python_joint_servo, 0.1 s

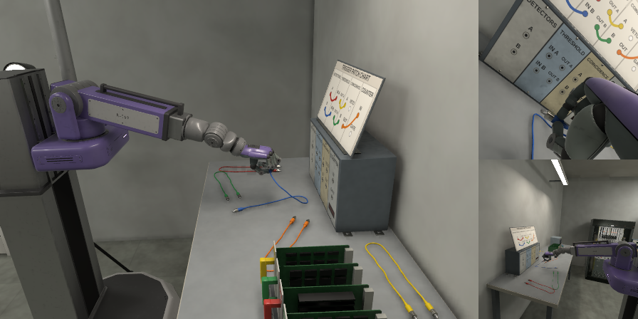R joints 14 77 30 23 -20 -29, 711 -118 101, 37 -5 -93, 93 -5 37, 0, tips 18 38 104, 19 56 103, 7 33 70, -8 29 64, -17 31 57. Torso joints 704. Base. Camera 628 -1193 589, -2 93 -37, 100 0 -5
arm.servo_j([0.239, 1.339, 0.030, 0.403, -0.343, -0.499])
arm.gripper.move(0.000)
arm.move_thumb(0.018, 0.038, 0.104)
arm.move_index(0.019, 0.056, 0.103)
arm.move_middle(0.007, 0.033, 0.070)
arm.move_ring(-0.008, 0.029, 0.064)
arm.move_little(-0.017, 0.031, 0.057)
torso.move(0.704)
base.move(0.000, 0.000, 0.000)

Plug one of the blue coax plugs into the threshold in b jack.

arm.servo_j([0.170, 1.335, 0.031, -0.167, -0.296, 0.250])
arm.move_thumb(0.021, 0.061, 0.085)
arm.move_index(0.025, 0.035, 0.087)
arm.move_ring(-0.009, 0.029, 0.063)
